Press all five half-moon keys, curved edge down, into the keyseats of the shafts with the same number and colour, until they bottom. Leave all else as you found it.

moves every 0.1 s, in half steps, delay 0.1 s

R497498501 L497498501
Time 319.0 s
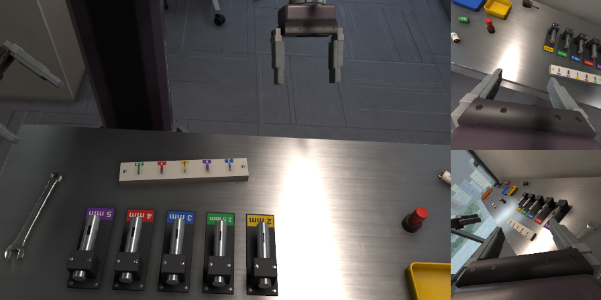C553 R438613353583538459446538425094e389526396 L545624385506571429401497488094e527516429

L496500500500502500500
L480508499505512498500
R499500502 L454520498514530498500
L427534500524550496500
L409546509531568491500e491506460
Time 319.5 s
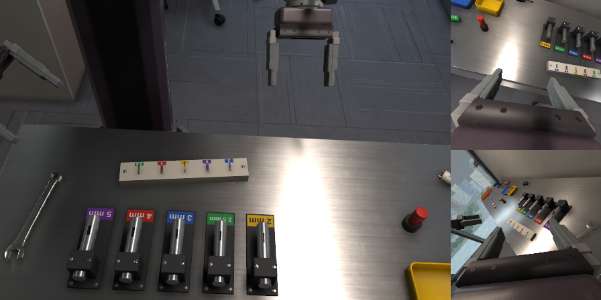C553 R438613353583538459445538425094e389526396 L539628384497575434400498503094e527517426

Re500500500 L401554525537586485500e479510452
L409556540541604476500
L434554548541618467500
L465548543536628455500
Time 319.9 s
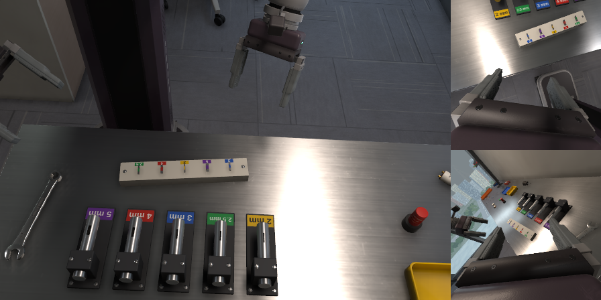C553 R438613353583538459445538426094e389526396 L520639390476591467422502563094e523519414

L496540522527634446500
L516528486514640440500
L521516444501640440500
L507504403487636445500e429512454
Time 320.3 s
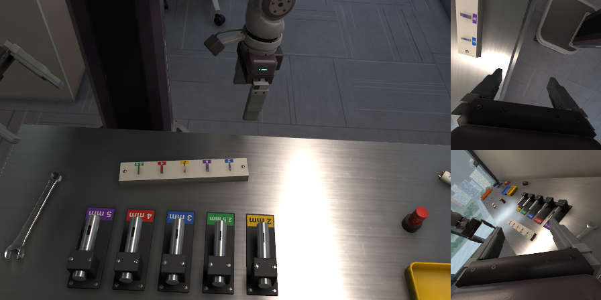C553 R438613353583538459445538426094e389526396 L520647391498600497510504599094e512522402

L479492376477628451500e437510451
L444486356468626462500e437510456
L415484369467610472500
L406478396468590484500
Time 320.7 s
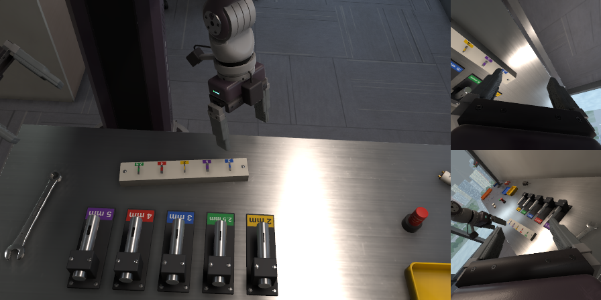C553 R438613353583538459445538426094e389526396 L514646367517595472585500553094e499523393

L409480426471570490500
L428484451479550497500
L456490476487530500500
L482494491
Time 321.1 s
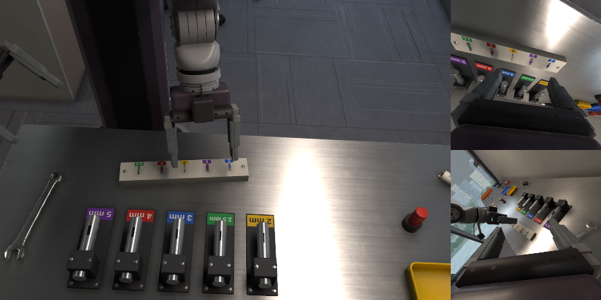C553 R438613353583538459445538426094e389526396 L498643353506587452599499511094e492524392

hold
hold
L499498502500500500500
L501502503500500500460
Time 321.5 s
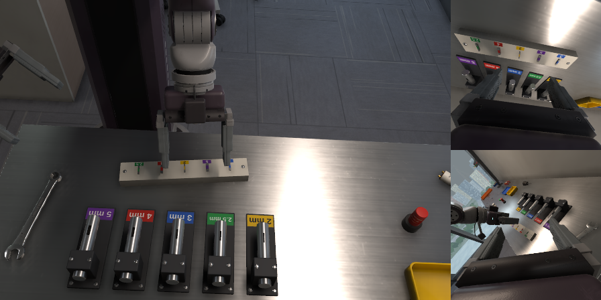C553 R438613353583538459446538425094e389526396 L497643352504586450600500508094e492525392

L508510506500500500460
L516520512500500500460
L522530518500500500460
L524534519500500500465
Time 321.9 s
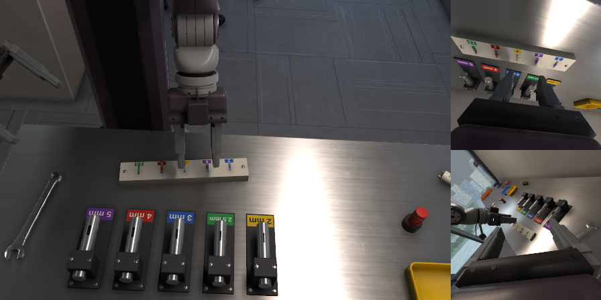C553 R438613353583538459446538425094e389526396 L499646353504587450600500508034e495528391

L516528512
L506520505
L501510503
hold
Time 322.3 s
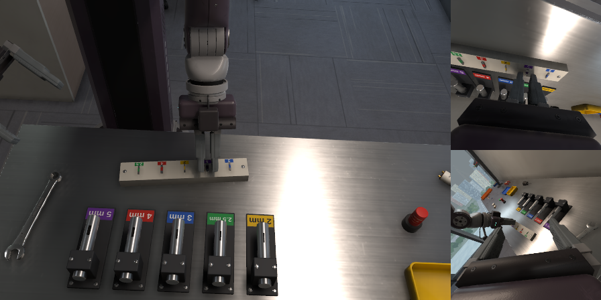C553 R438613353583538459445538426094e389526396 L502652355503587450600500507014e498533390

L499498502
hold
L499498502500500500486
hold
